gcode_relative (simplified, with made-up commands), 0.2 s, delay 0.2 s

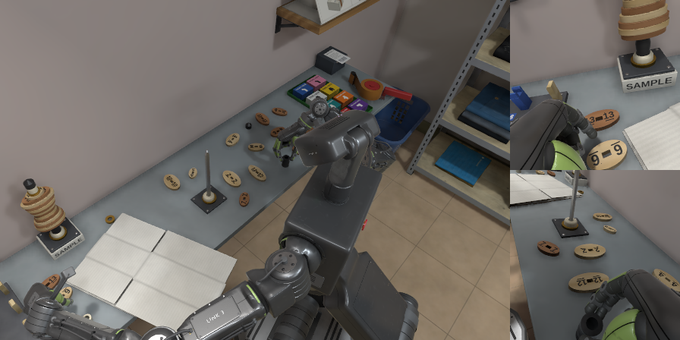R 271 -335 68, -18 33 -93, 88 48 0, 23, tips 15 28 124, 23 66 125, 6 66 125, -9 40 59, -21 40 53. L 599 470 48, 4 -37 -93, -100 -6 -1, 33, tips 15 -13 124, 15 -80 126, 7 -43 74, -10 -40 66, -21 -39 59. Base. Camera -46 650 1123, 27 -61 -74, -88 -47 6

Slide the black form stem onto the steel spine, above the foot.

T1 G91 G1 X25.1 Y32.7 Z32.5 A-0.3 B0.1 C-5.5 S7.8
T1 M100 (thumb) -0.1 1.4 -0.7
T1 M100 (index) 0.3 -1.0 -0.6
T1 M100 (ring) -0.4 0.8 -0.9
